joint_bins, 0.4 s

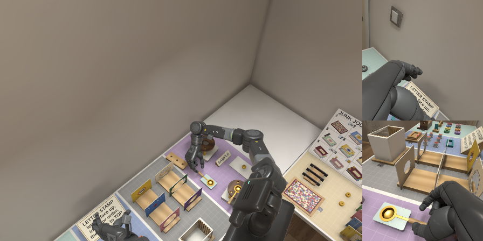R joints 38 54 -49 63 -68 92 114, 352 -356 860, -52 15 -84, 28 96 0, 14, tips 15 26 125, 16 67 125, 6 43 75, -10 40 66, -21 39 60. L joints 41 35 -17 134 35 -96 103, 470 159 1199, 46 -69 -55, -79 -60 9, 96, tips 15 12 123, 21 -106 124, 4 -106 125, -13 -107 122, -28 -104 102. Torso joints 379. Base. Camera 40 435 2336, 30 -55 -78, -87 -49 1

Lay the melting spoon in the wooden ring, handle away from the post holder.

126 127 128 127 128 126 126 36 128 128 128 128 128 128 128 128 128 128 128 128 128 128 128 128 128 128 128 128 128 128 255 128 128 128 128 128 128 128 128 128 128 128 128 128 128 128 128 128 128 128
